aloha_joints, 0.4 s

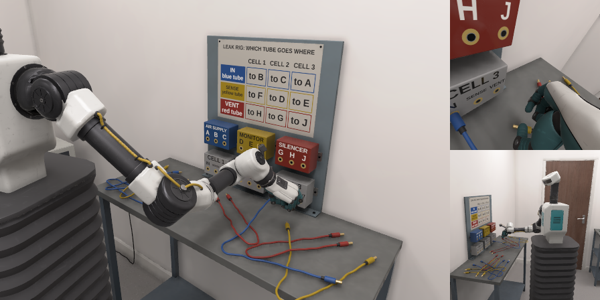R joints 1 47 83 10 -62 93, 436 -620 76, 34 4 -94, 16 -99 2, 10, tips 18 29 107, 18 65 108, 7 43 75, -9 40 66, -21 39 60. Torso joints 442. Base. Camera -532 -795 636, 87 35 -36, 38 -93 1
[0.014, 0.822, 1.447, 0.178, -1.079, 1.623, 0.11, 0.018, 0.029, 0.107, 0.018, 0.065, 0.108, 0.007, 0.043, 0.075, -0.009, 0.040, 0.066, -0.021, 0.039, 0.060, 0.442, 0.000, 0.000, 0.000]

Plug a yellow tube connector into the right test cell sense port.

[-0.200, 1.023, 1.424, 0.454, -0.803, 1.398, 0.11, 0.018, 0.029, 0.106, 0.018, 0.065, 0.108, 0.007, 0.043, 0.075, -0.010, 0.040, 0.066, -0.021, 0.039, 0.060, 0.442, 0.000, 0.000, 0.000]
